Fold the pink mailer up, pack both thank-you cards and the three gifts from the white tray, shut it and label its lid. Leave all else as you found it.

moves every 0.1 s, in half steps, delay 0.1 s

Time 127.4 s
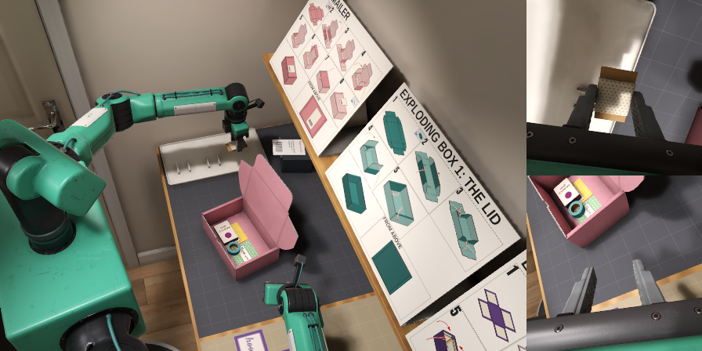C550 R515799406484577562599515507045e530739280 L482809541500600500539500408041e391751520

L451494399500494500500e444496505
L452498396498494501500
L458498394498494501500
L468500392498494501500
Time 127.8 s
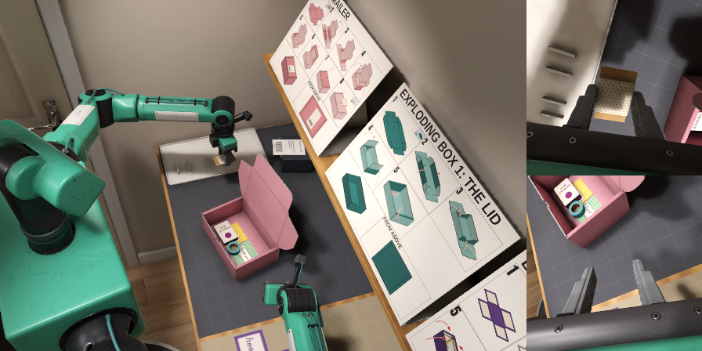C550 R515799406484577562599515507045e530739280 L473808521500600501543500410041e379750521

L484500389
L498500388500496500500
L518500390500496500500
L534500392498496501500
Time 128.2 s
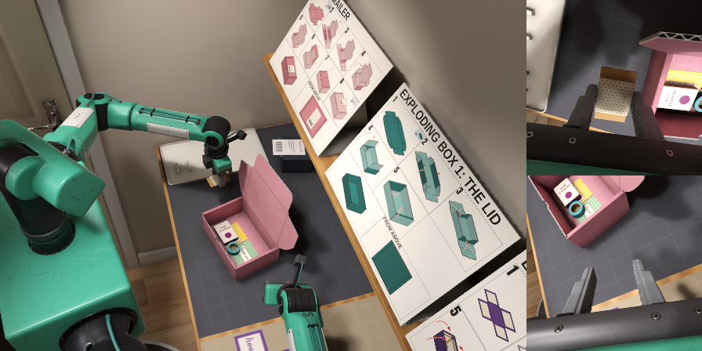C550 R515799406484577562599515507045e530739280 L472808498500600501546500411041e381755519

L547500398498496501500
L554500402
L559498405500498500500e590536468
L560498406500496500500e594530465
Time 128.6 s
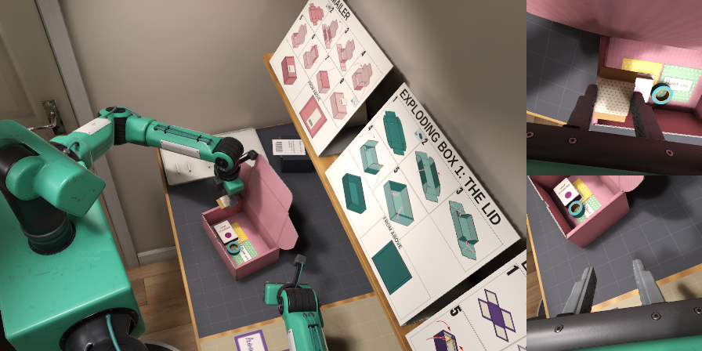C550 R515799406484577562599515507045e530739280 L483808478500600500548500412041e398763514

L561498408
L561500408499498498500
L558510412499498498500
L550528421
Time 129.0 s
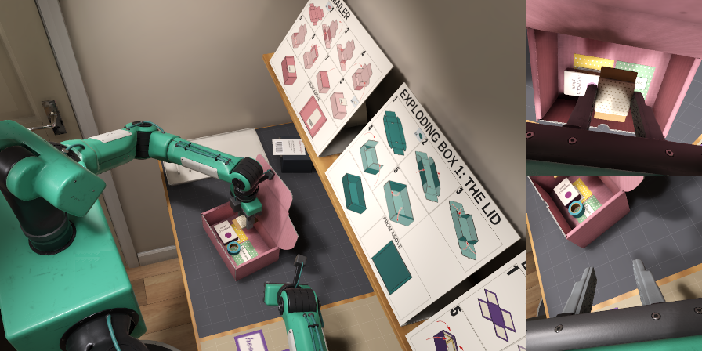C550 R515799406484577562599515507045e530739280 L496809459500600500550500413041e416769504

L532554448500498500500
L515576476
L502588495
L497588499
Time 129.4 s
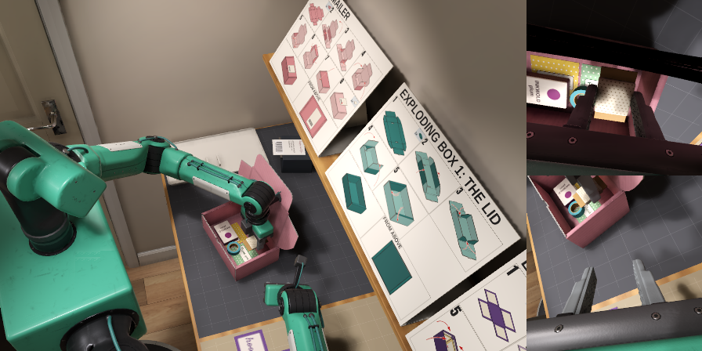C550 R515799406484577562599515507045e530739280 L501824452499600500551500414041e420776497

L498570501
L498548501e495510493
L497524499
L498506501500500500510
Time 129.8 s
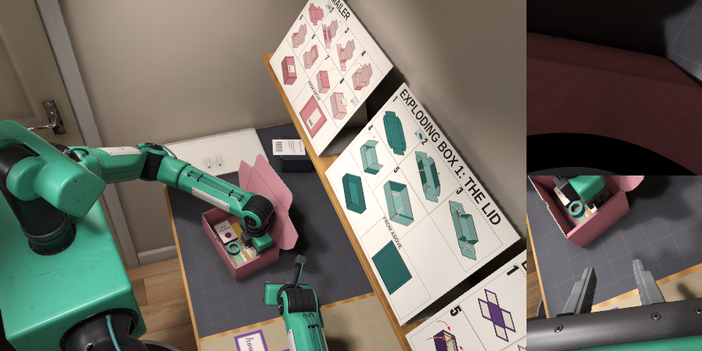C550 R515799406484577562599515507045e530739280 L501835452500600500550500414041e419779495

L498498501
hold
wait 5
L494498502
hold
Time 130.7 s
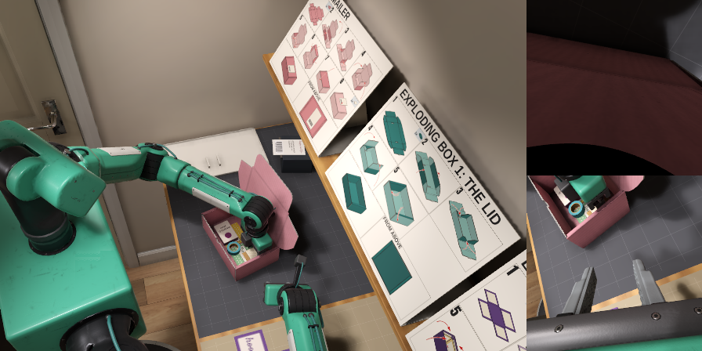C550 R515799406484577562599515507045e530739280 L501835452499600500550500414051e419779496

hold
hold
L497462499
L498424501
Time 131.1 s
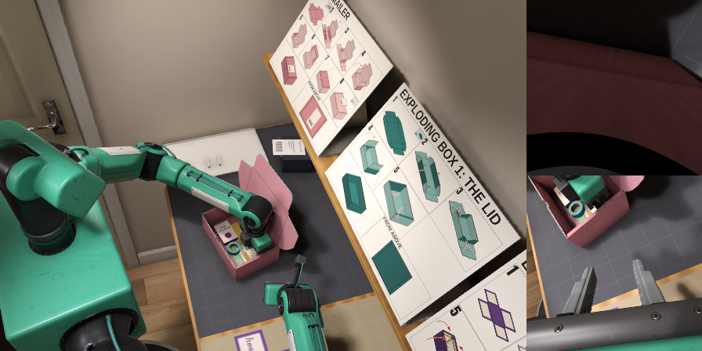C550 R515799406484577562599515507045e530739280 L501833452499600500550500414051e419778496

L499406503
L495408504499500498500
L486414515497500497500
L475422532494502494497
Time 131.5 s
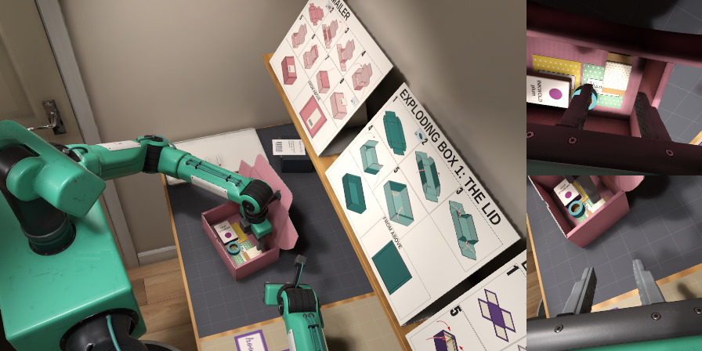C550 R515799406484577562599515507045e530739280 L500814453501600499550499414051e419773500

L458444555487506492500e437468550
L445466573481510490500e404468558
L438478582480510486500e386468555
L435482580480510486500
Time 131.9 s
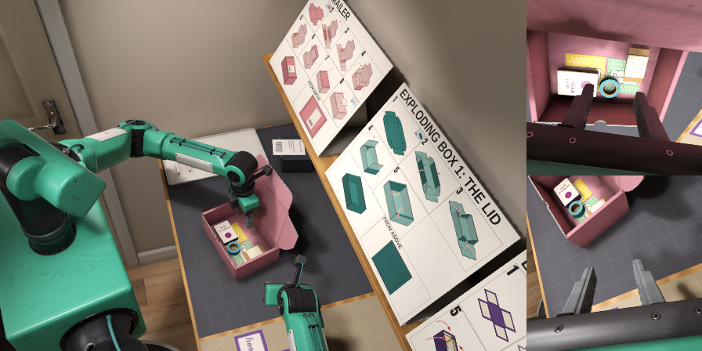C550 R515799406484577562599515507045e530739280 L490805467509599487545485412048e401766511

L437482580480510486500
L440482581480510486497
L440482583479514482500
L445482583481520477500
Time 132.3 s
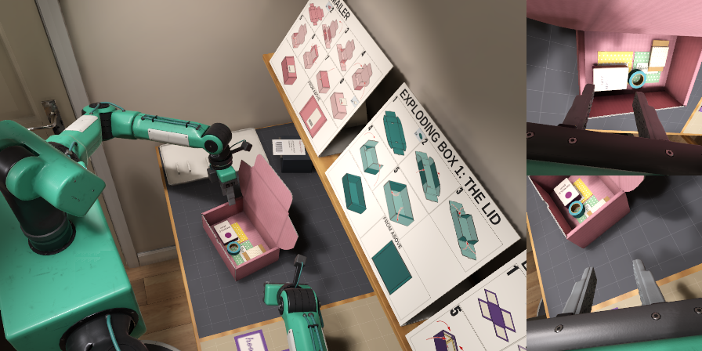C550 R515799406484577562599515507045e530739280 L477801484518594472534467412045e376757518

L461484582483534466500
L479486578486546454500
L493490568489552446500
R504500505503498501500 L502490559493554445500
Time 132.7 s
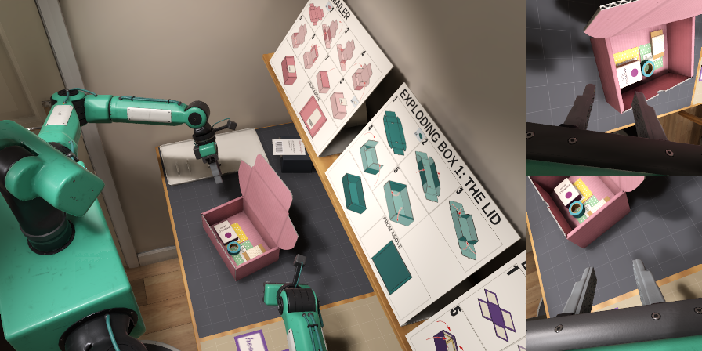C550 R515799406484577562599515507045e530739280 L472799501534582455496453412045e360748519

R519498536508484506500 L505492551495556444500
R540496571513470508500 L510492547495556444500
R552492592519464510500 L516494545498556446500
R551492594521462512500 L524494536498558448500
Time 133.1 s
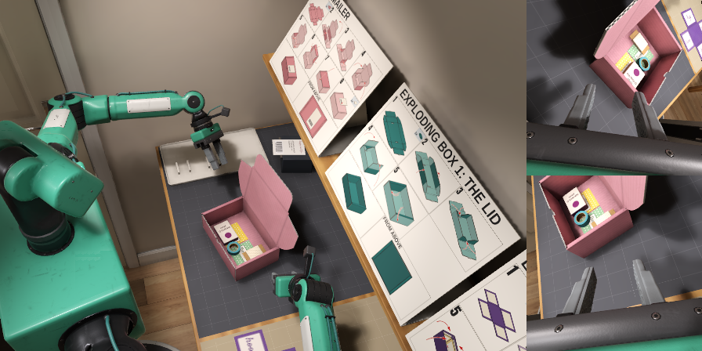C550 R522798419469570564595519525045e533743291 L474797512542565437446462425045e362755517

R549490591521462512500 L549492512502558459500
R545490579519464510500 L569492490507554472500
R528492549513476506500 L554492485508536487500
R510498516507492502500 L522494490
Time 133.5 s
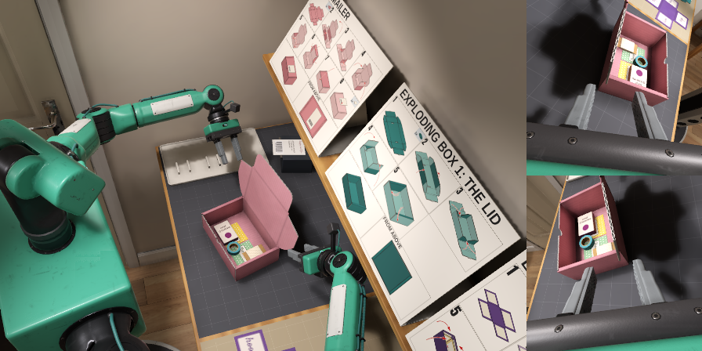C550 R531797435448559562584522549045e533753311 L485797513530558424416479450045e383763515

hold
hold
L497498499
R502500499
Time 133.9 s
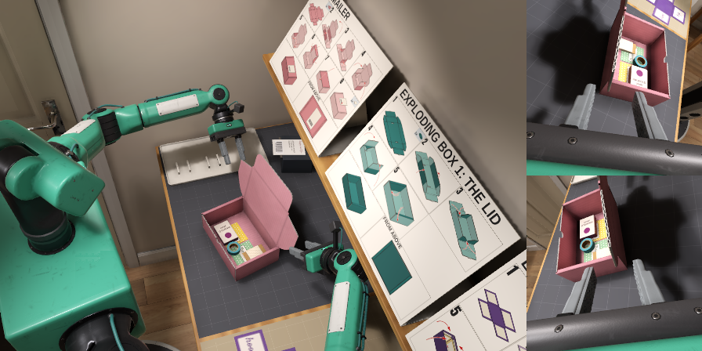C550 R531797435449559563584520550045e532753311 L485796513530559425416479450045e383763515

R504500499
R502498499
hold
hold
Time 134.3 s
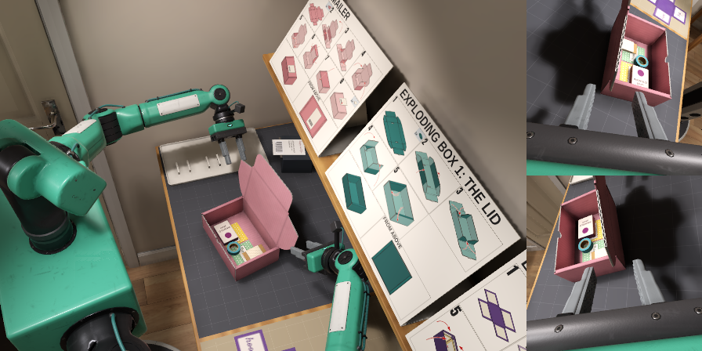C550 R531797436449559563584521549045e532753312 L485796513530559425416479450045e383763515

hold
hold
R487498517500504500492e502496518 L512498474500500500492
R474498539497508499485e503494531 L526498453500500500485
R467496550497510499500e503496539 L532498442
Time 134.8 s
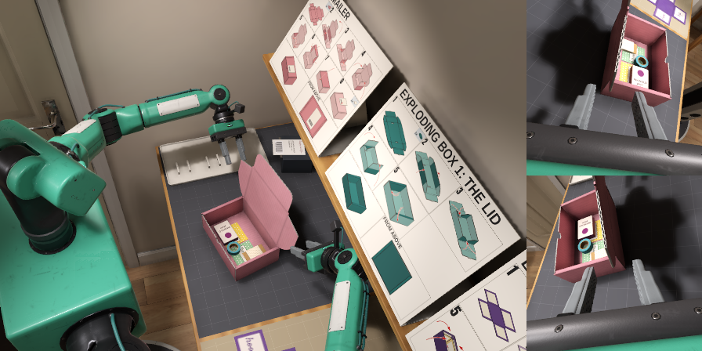C550 R530797438450559563585521548030e533752314 L487796510530559425416479450030e384764514

R470498547499508498500e501496534 L530498447502498499500
R480498528500506500500e501500525 L520498465
L505496485
hold
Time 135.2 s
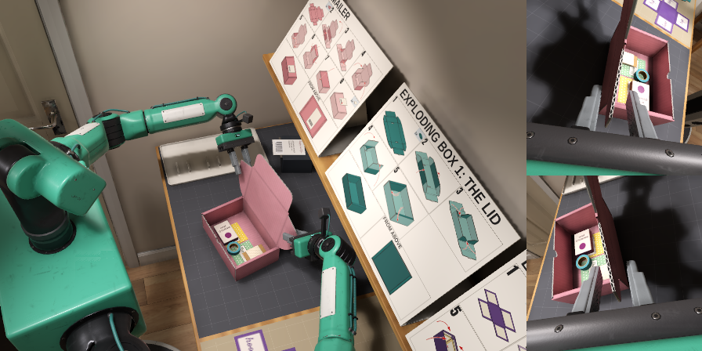C550 R525797446454560565588521543030e533752319 L492796501530559425416479449030e386766514

R499496496502500499485 L499496498500500500485
R499498498 L499498498
R499498498
hold
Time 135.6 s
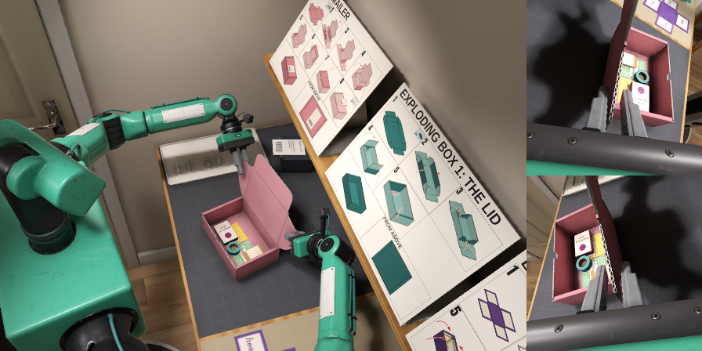C550 R525797446454560566588521543015e533752318 L492796501530559425416479449015e386766513

R499498496500500500485 L499498496500500500485
hold
hold
hold
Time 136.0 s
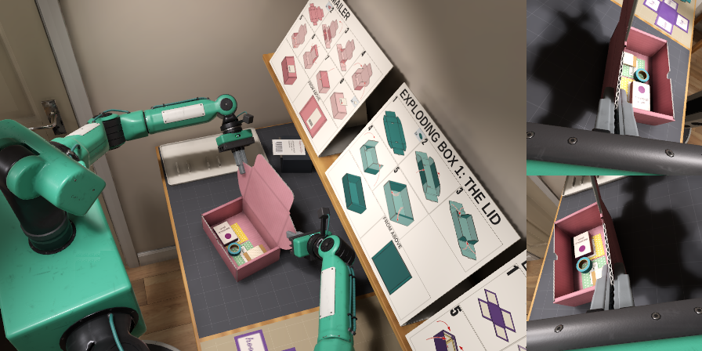C550 R525797446453560565588521543002e533752318 L492796501530559425416479449002e386766513

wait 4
L501496496
hold
R499500498
hold
hold
R492500494497520491500 L493498492505482496500
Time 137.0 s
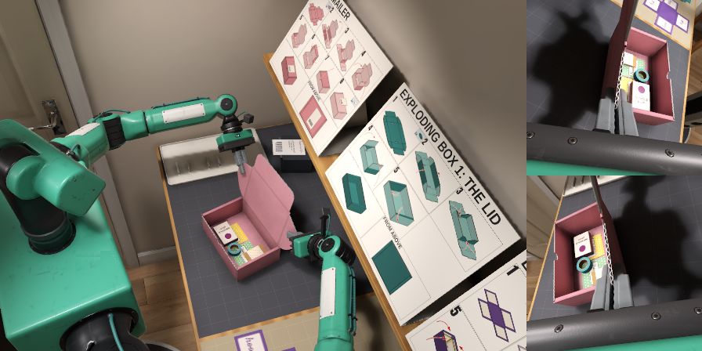C550 R525797446453559566588521543002e533752318 L492796501530559425416479449002e386766514

R484498491497540484500 L487496488511462494500
R477500489498546484500 L483494483513456493500e413482506
R480500490499542485500 L486496484511460494500
R483502493498538488500 L491498486508464497500
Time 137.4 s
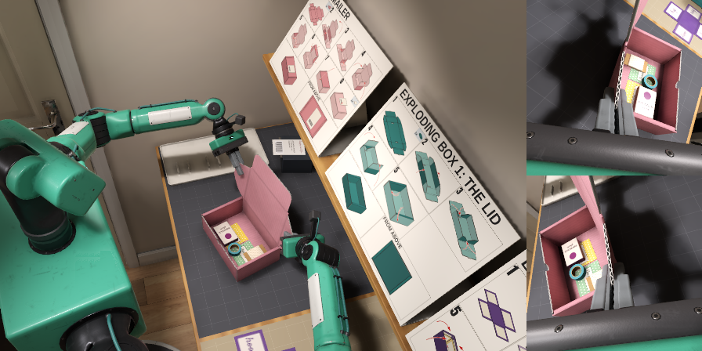C550 R522796445477562575597513520002e536743312 L489795499549562439430486430002e369763514

R482502496497536491500 L492498488508464497500
R479504495499536492500e476570494 L489498487508464497500
R477504495500540489500e461604497 L488498485509460495500
R478506497500546489500e455606512 L488500485509456495500
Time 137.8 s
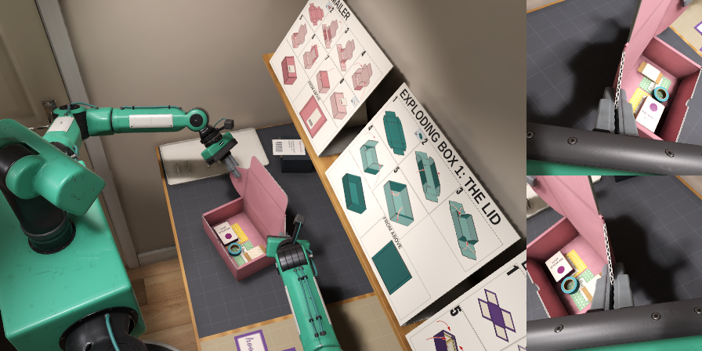C550 R519796444502563578600506493002e532753309 L488795497564563457450492414002e357757515

R478506499500550489500e455594529 L488500485508454493500
R479508501502552489500e453588540 L490500483508454493500
R479508501503552490500e452578551 L491502480506454494500
R480508503506550492500e451570558 L493502479504452492500e483580451
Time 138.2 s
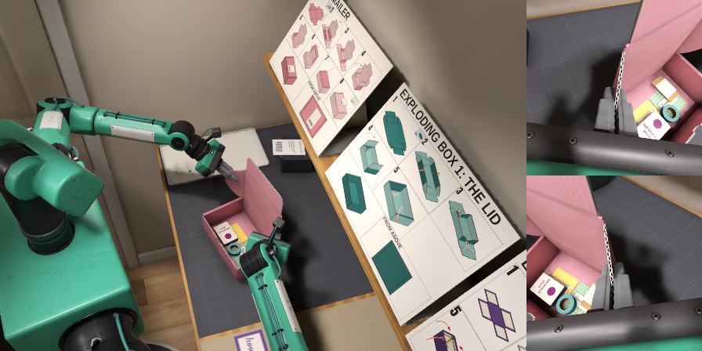C550 R514796444535559573590500457002e522772316 L485795494578561486482500402002e349756513

R482510502506550492500e449562565 L493502481504452492500e489612427
R482510504506550494500e446556568 L495502480503454490500
R482510504508550493500e445552571 L498504482501454491500
R482510502510548492500e442546570 L498504482499454492500
